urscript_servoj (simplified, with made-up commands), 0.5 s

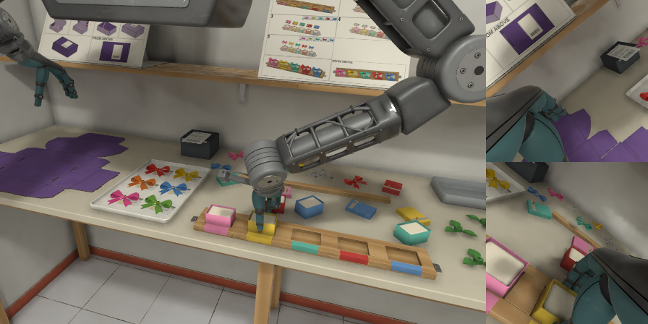R joints 23 56 -122 121 -41 -76 115, 110 -199 43, 1 -2 -100, 99 12 1, 41, tips 15 18 124, 24 74 125, 7 74 125, -10 43 56. L joints -61 0 58 138 72 -63 -42, 145 475 248, 1 -1 -100, -100 2 -1, 96, tips 15 12 123, 21 -106 124, 4 -106 125, -13 -107 122. Torso joints 527. Base. Camera -491 -363 476, 85 32 -41, 37 -93 5
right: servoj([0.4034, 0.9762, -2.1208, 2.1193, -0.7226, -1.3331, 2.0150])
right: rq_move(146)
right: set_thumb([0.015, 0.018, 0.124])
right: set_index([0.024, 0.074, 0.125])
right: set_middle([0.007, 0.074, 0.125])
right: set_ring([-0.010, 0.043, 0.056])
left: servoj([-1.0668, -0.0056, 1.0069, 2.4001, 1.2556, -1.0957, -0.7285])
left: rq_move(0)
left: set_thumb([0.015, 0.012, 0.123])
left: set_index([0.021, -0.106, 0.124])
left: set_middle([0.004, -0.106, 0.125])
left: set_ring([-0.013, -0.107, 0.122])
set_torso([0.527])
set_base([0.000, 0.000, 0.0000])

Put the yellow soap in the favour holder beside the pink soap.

right: servoj([0.3986, 0.9659, -2.1162, 2.1024, -0.7211, -1.3283, 2.0205])
right: rq_move(135)
right: set_thumb([0.015, 0.014, 0.124])
right: set_index([0.024, 0.077, 0.125])
right: set_middle([0.006, 0.077, 0.125])
right: set_ring([-0.010, 0.042, 0.056])
